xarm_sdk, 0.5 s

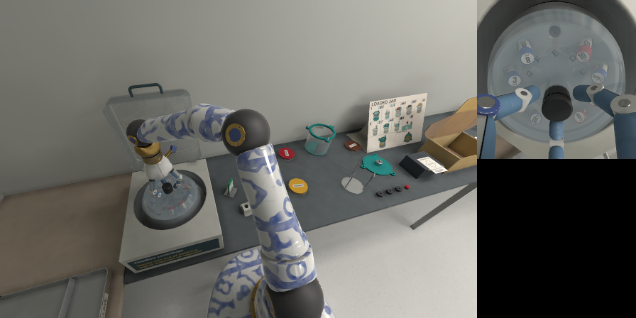R 503 267 194, 0 -1 -100, -93 -36 1, 44, tips 0 -30 146, 26 15 146, -26 15 146. Base. Camera 18 128 770, 68 -20 -71, -28 -96 0
arm.set_servo_cartesian([502.8, 267.0, 193.5, 179.6, -0.7, -68.6])
arm.set_gripper_position(261)
arm.move_thumb(0.0, -29.6, 146.4)
arm.move_index(26.0, 15.1, 146.2)
arm.move_middle(-25.9, 14.7, 146.0)
base.move(0.0, 0.0, 0.0)

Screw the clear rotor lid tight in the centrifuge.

arm.set_servo_cartesian([503.2, 267.2, 191.3, 179.6, -0.7, -54.1])
arm.set_gripper_position(184)
arm.move_thumb(0.0, -22.1, 146.3)
arm.move_index(20.2, 12.0, 146.2)
arm.move_middle(-20.6, 11.3, 146.0)
base.move(0.0, -0.1, 0.0)
